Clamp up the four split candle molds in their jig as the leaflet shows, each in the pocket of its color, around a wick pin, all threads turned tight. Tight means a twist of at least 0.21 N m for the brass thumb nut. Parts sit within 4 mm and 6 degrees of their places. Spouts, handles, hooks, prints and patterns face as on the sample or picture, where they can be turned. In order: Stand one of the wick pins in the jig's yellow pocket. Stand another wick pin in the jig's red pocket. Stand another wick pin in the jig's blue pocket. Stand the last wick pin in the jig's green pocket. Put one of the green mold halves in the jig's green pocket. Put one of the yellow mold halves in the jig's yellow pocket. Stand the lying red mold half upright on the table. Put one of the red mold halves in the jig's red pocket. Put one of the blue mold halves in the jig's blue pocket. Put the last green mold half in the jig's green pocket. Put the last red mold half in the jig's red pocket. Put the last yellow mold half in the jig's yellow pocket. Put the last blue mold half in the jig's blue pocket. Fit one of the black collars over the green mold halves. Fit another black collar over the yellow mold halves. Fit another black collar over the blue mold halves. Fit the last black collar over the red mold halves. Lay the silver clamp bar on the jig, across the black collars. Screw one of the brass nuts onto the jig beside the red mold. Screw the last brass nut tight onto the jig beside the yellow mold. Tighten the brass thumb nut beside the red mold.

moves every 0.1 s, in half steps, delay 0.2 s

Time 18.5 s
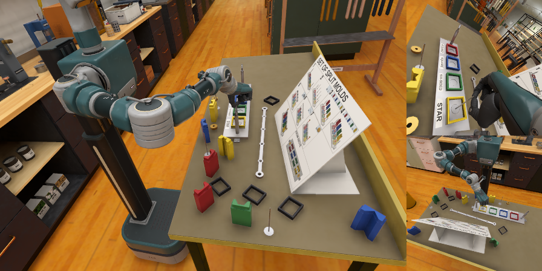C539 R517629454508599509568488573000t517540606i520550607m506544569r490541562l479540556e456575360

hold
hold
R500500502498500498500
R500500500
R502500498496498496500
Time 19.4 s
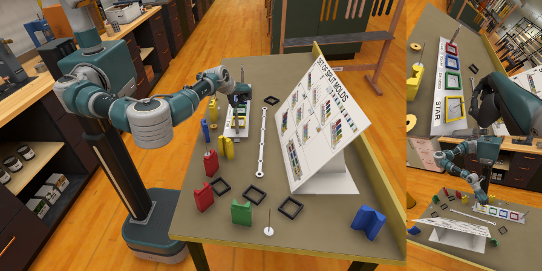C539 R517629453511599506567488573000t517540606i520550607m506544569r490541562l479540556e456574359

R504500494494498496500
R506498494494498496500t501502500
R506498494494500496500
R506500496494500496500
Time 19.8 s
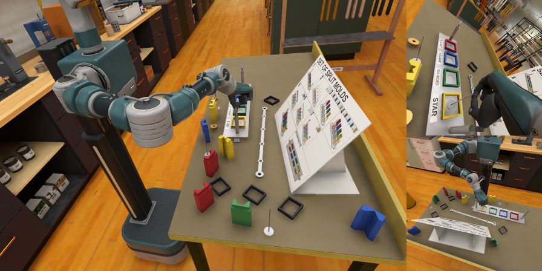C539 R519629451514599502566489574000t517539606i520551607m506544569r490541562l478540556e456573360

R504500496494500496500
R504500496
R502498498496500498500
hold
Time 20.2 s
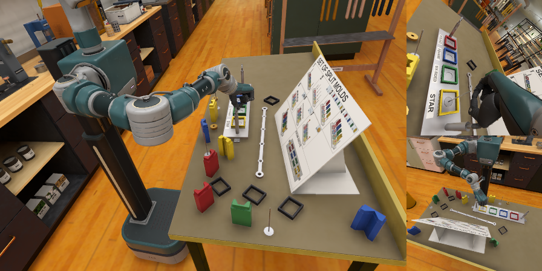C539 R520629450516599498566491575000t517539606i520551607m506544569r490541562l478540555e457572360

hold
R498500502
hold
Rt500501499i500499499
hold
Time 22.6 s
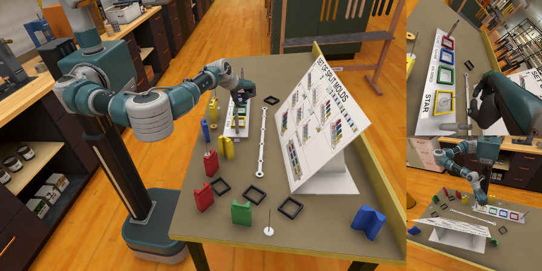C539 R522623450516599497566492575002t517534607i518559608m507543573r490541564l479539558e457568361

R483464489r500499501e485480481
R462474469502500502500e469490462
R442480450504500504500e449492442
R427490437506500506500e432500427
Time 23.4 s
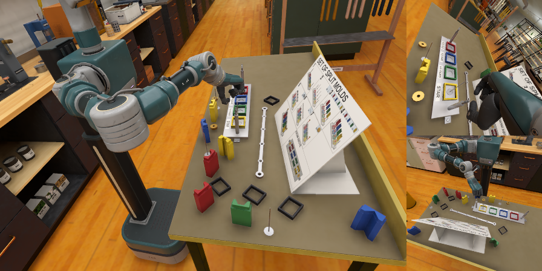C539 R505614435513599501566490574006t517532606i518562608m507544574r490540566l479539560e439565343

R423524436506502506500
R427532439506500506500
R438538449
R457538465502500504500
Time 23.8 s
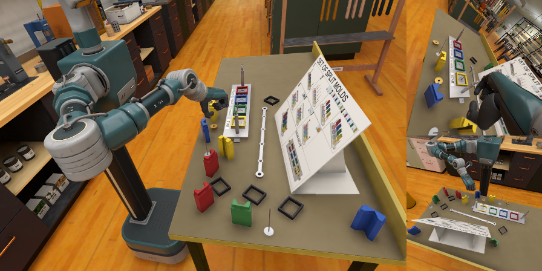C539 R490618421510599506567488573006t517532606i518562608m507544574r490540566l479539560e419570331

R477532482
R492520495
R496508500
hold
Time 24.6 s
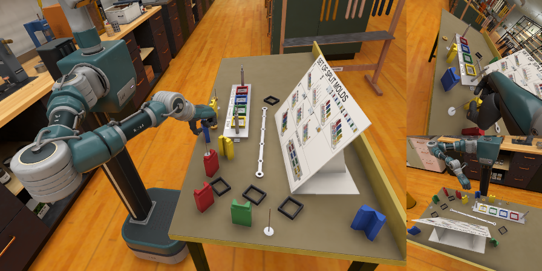C539 R482625414508599508567488573006t517532606i518562608m507544574r490540566l479539560e411573328

R498534504
R498532502
R498526502
R498514502
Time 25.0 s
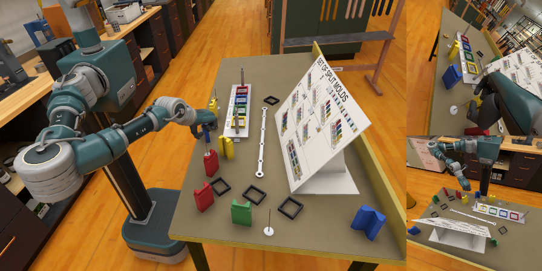C539 R482632414508599508567489573006t517532606i518562608m507544574r490540566l479539560e412575328

R498506504
hold
hold
hold
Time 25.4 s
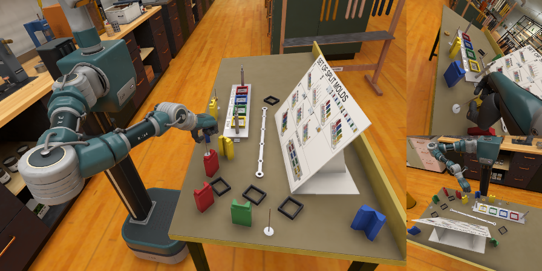C539 R482635414508599508567489573006t517532606i518562608m507544574r490540566l479539560e412576328

Rt500505500i501495500
hold
Ri501495500
Ri500495500
Ri500495500
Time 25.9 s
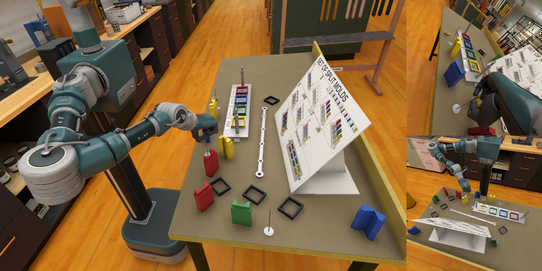C539 R482635414508599508567489573000t518536606i519558608m507544574r490540566l479539560e412576328

Rt500501500i500495499
Rt500502500
Rt500498500i500499499
Rt500500499i500498499m500500499r500500499l500500499
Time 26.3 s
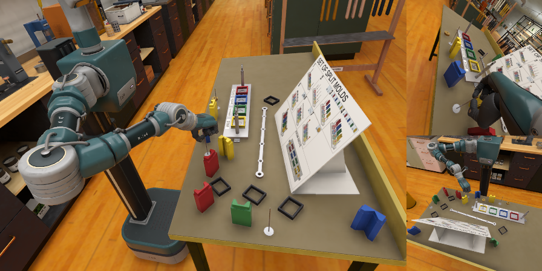C539 R482635414508599508567489573000t517537606i519553608m507544574r490540566l479539560e412576328

Rm500500497r500500498l500501498
Rt500502499r500500497
R498498502m500500497l500501498
R498494502r499501498
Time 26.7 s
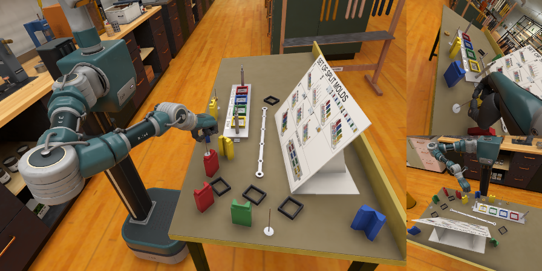C539 R482635414508599508567489573000t517537606i519552608m507544572r491540564l479540558e412576328

R500488502l501500498
R500482506
R505474512
R512466523
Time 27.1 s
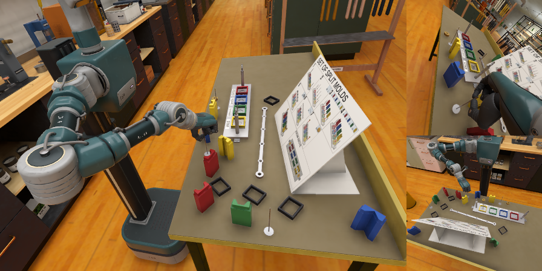C539 R483633414508599508567488573000t517537606i519552608m507544570r490541562l479540556e412575328

R523462536
R532464550
R539468563e573480531
R544474573
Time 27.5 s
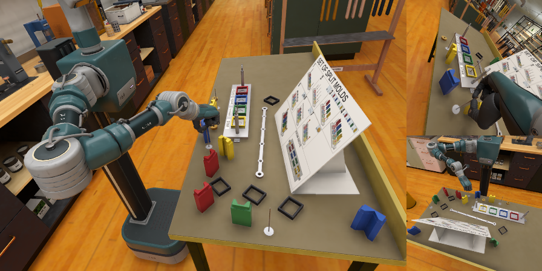C539 R487626420508599508567489573000t517537606i519552608m507544570r490541562l479540556e420573331

R544480581
R540486583
R539490585
R537490587
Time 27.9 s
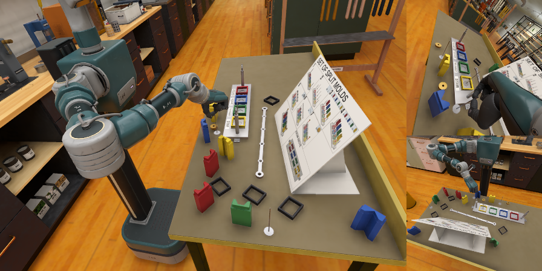C539 R495622436508599508567489573000t517537606i519552608m507544570r490541562l479540556e437570340

R535492590e571492565
R533492590
R533492588
R533492588
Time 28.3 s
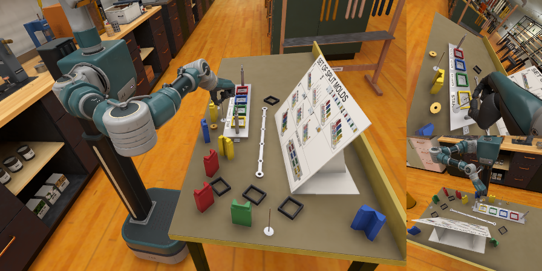C539 R503620453508599508567489573000t517537606i519552608m507544570r490541562l479540556e452569354

R533494588
R531494590e548496581
R531494590
R531492590
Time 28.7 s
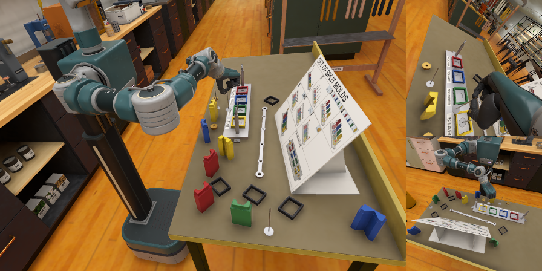C539 R509619470508599508567489573000t517537606i519552608m507544570r490541562l479540556e463569369

R531494590
R533496590
R533496590e525502590
R533496588e519500589
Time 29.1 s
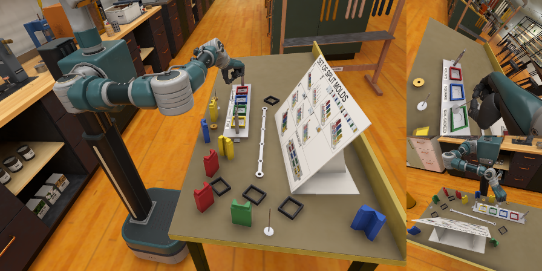C539 R516618488508599508567489573000t517537606i519552608m507544570r490541562l479540556e470569387

R531498588e515502595
R531502588e509506596
R529506586
R528514578
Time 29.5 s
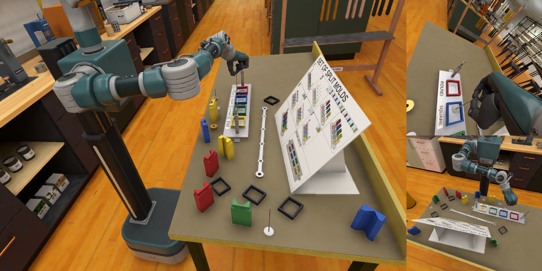C539 R523618506508599508567489573000t517537606i519552608m507544570r490541562l479540556e473569406

R523522566
R518528551
R511530533
R506530520
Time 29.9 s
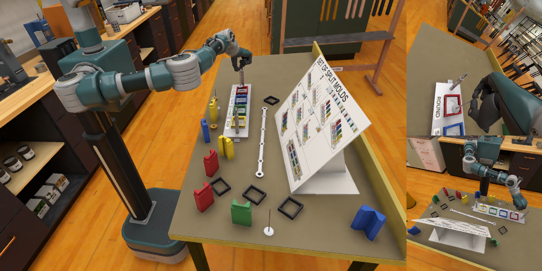C539 R528622520508599508567489573000t517537606i519552608m507544570r490541562l479540556e472573422

R503528508
R500524502e496532504
R498518498e498528500
R498510498t501502499i500499500m500500499
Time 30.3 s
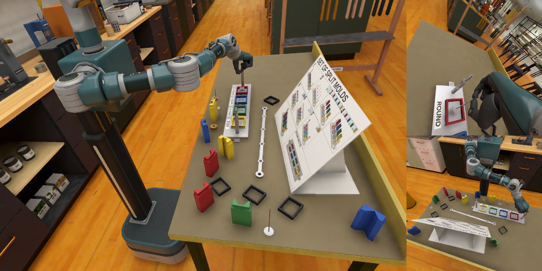C539 R529628523508599508567489573000t517537606i519552608m507544570r490541562l479540556e471578426

hold
hold
hold
hold
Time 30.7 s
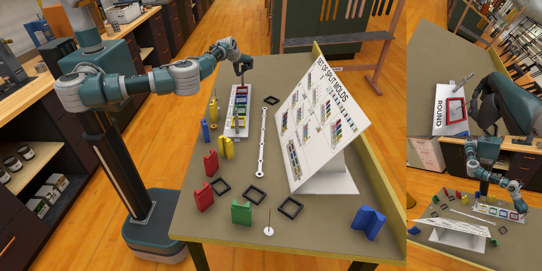C539 R529629523508599508567489573000t518537606i519552608m507544569r490541562l479540556e471580426

R496500498
R496500496
hold
R498498496
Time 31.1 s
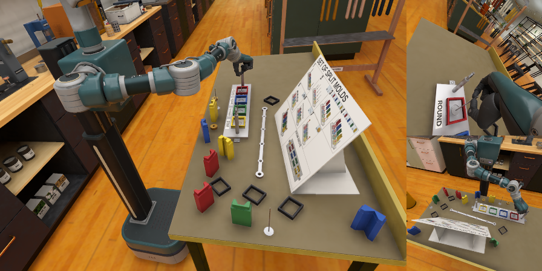C539 R529629523508599508567489573000t518537605i519552608m507544569r490541562l479540556e471580426

hold
hold
hold
hold
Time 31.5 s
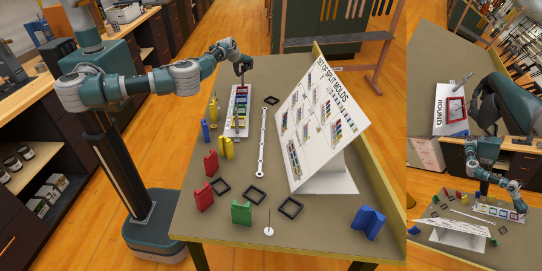C539 R529629522508599508567489573000t518537605i519552608m507544569r490541562l479540556e471580425

R498500502
R500500504
R502500506
hold
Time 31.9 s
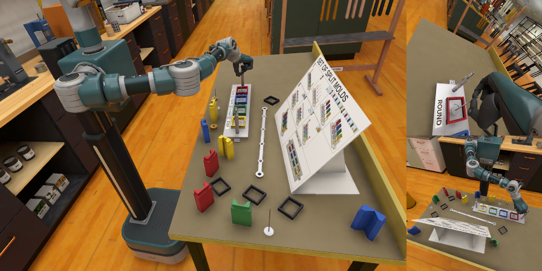C539 R529629523508599508567489573000t518537605i519552608m507544569r490541562l479540556e471580426

R500500502
hold
hold
hold
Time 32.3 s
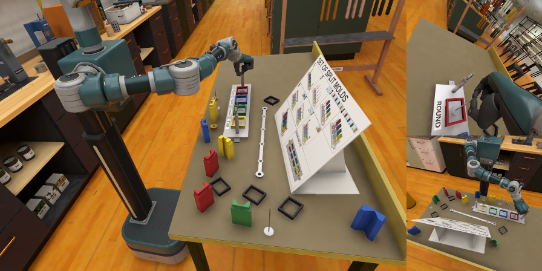C539 R530629523508599508567489573000t518537605i519552608m507544569r490541562l479540556e471580427

hold
R496500500
hold
hold
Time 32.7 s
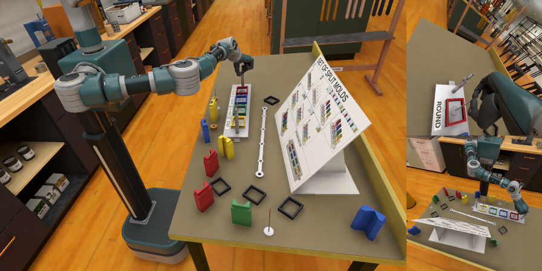C539 R530629524508599508567489573000t518537605i519552608m507544569r490541562l479540556e471580427

R498500500
R498502500t500501500i500498499
R498504500
R498504498
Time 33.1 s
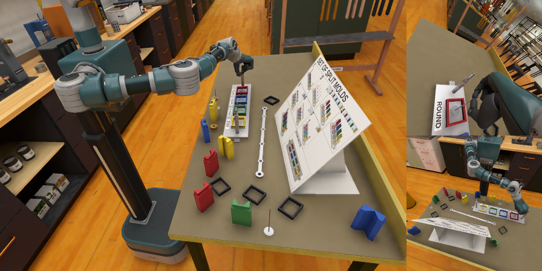C539 R530630524508599508567489573000t518537606i519552608m507544569r490541562l479540556e471581428

hold
hold
hold
R498496500
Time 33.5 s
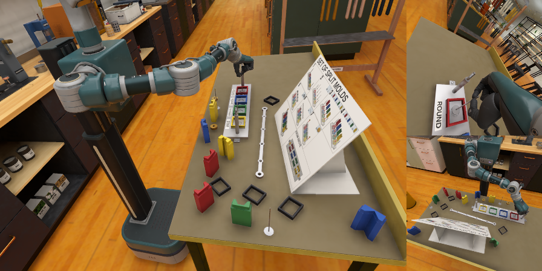C539 R530630524508599508567488573000t518537606i519552608m507544569r490541562l479540556e471581428

R498494500
R496494498
R496496496
hold
R498498496
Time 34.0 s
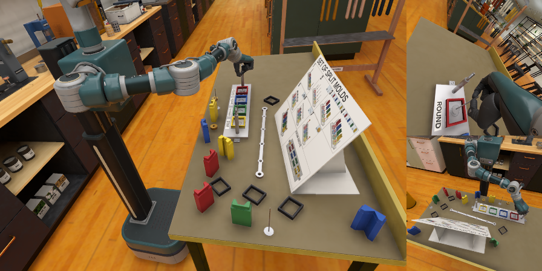C539 R530630524508599508567489573000t518537606i519552608m507544569r490541562l479540556e471581427

R496500498
R496502498
hold
R498504498
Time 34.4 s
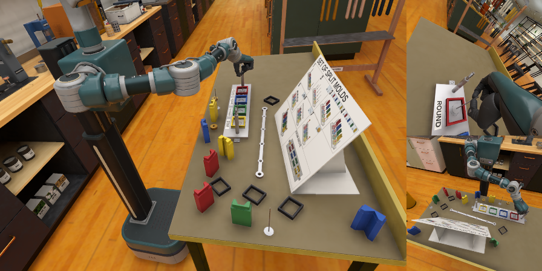C539 R529630523508599508567489573000t518537606i519552608m507544569r490541562l479540556e471581427

hold
hold
hold
R498496500
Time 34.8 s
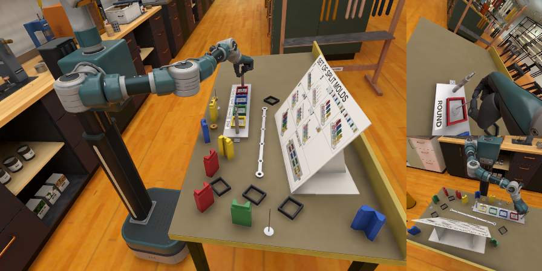C539 R529630523508599508567488573000t518537606i519552608m507544569r490541562l479540556e471581427

R498494500
R496494498
hold
R496498496
hold
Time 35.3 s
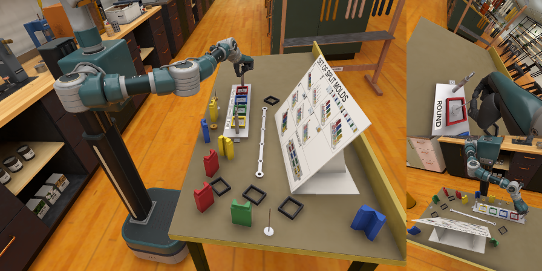C539 R529630523508599508567489573000t518537606i519552608m507544569r490541562l479540556e471581427

R498500496
hold
R498502498
R496504500
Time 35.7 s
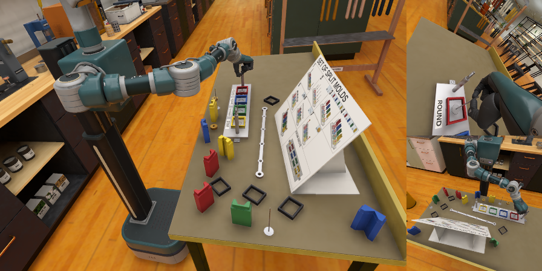C539 R529630523508599508567489573000t518537606i519552608m507544569r490541562l479540556e471581426

hold
hold
R498498498
hold
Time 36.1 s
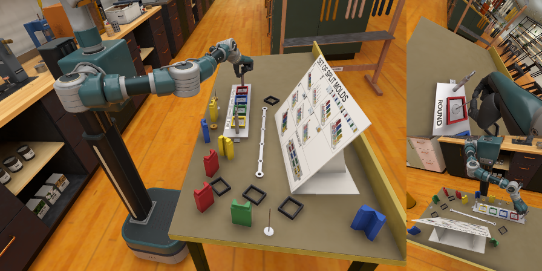C539 R529631523508599508567489573000t518537606i519552608m507544569r490541562l479540556e471581426

hold
R498500498
Rt501500500i500499500
Rt500499500i500501500
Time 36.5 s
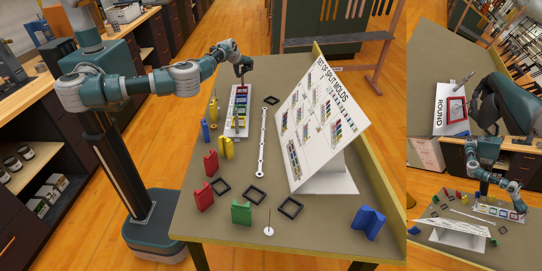C539 R529631523508599508567489573000t518537606i519552608m507544569r490541562l479540556e471581426

Rt500498500i500502500
R498494500t500497500i500503500
R498488500t500497500i500503500
R498476500t500495500i499509500m500500502r500500502l500500501
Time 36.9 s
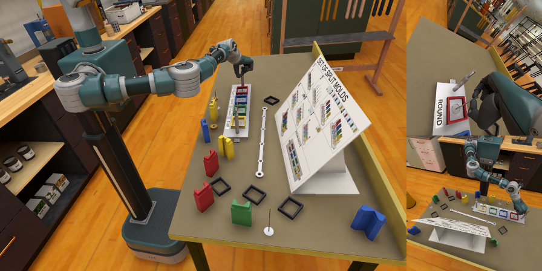C539 R529631523508599508567489573000t518535606i519553608m507544569r490541562l479540556e471581426

R496466498t500497500m500500504l500500502
R498458498t500499500r500500502l500499502
R498460498m499500503r500500502l500500502
R498474500
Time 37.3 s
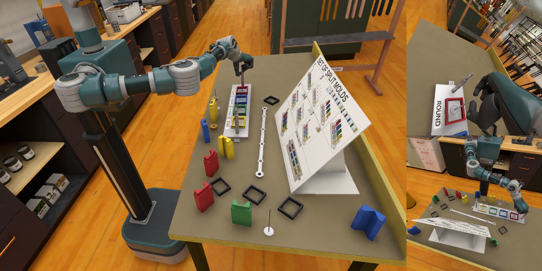C539 R529626523508599508567488573007t518531606i518562608m507544572r490541564l479540557e471579426

Rr500500502l500500501
hold
hold
R489486493500496500500l501500501
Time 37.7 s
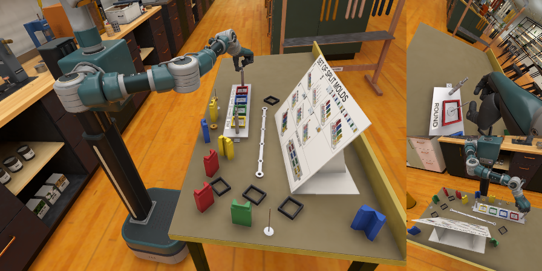C539 R529622523508599508567489573007t518531606i518563608m506544574r490541566l478539559e471577426

R479474486500492500500
R457470467500484498500e507484439
R436476453502474498500e510490419
R421486438502466500500e504502399
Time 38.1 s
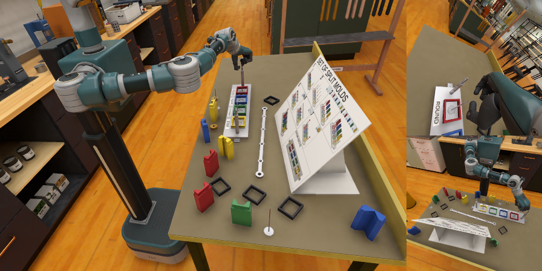C539 R525618520508599508563488577007t518531606i518563608m506544574r490541566l479539560e472575420

R415494434502464500500e498516400
R411504433502462500500e492520402
R411516437502462500500e487526409
R417526440502464502500e484528419
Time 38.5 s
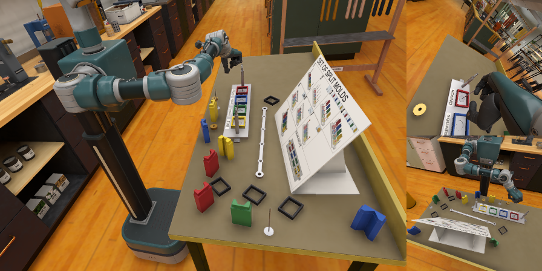C539 R510617507507599511543487589007t518531606i518563608m506544574r490541566l479539560e472576400

R428534449500470502500e483532435
R449538464500478502500
R470534480500488500500
R487520493500494500500
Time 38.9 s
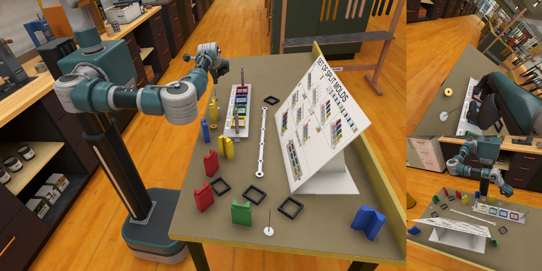C539 R496623497505599513524486596007t518531606i518563608m506544574r490541566l479539560e469582386

R494508500
hold
hold
hold
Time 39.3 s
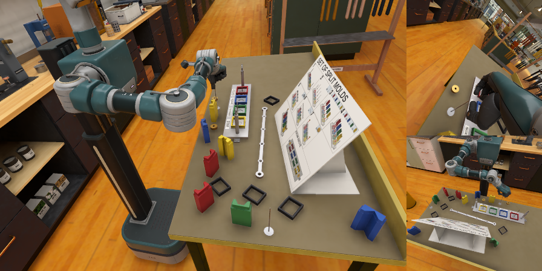C539 R494625496504599514522486597007t518531606i518563608m506544574r490541566l479539560e469584385

hold
hold
R500500504
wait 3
R498512502
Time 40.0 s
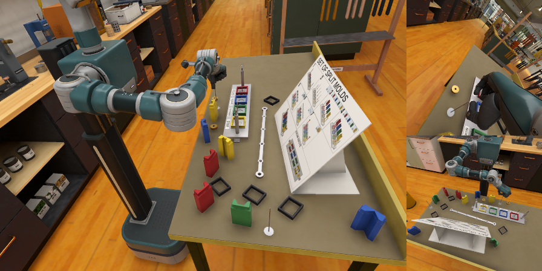C539 R495625496504599514522486597007t518531606i518563608m506544574r490541566l479539560e469584385

R498522502
R498532502
R498534500
R498534500
R498526500
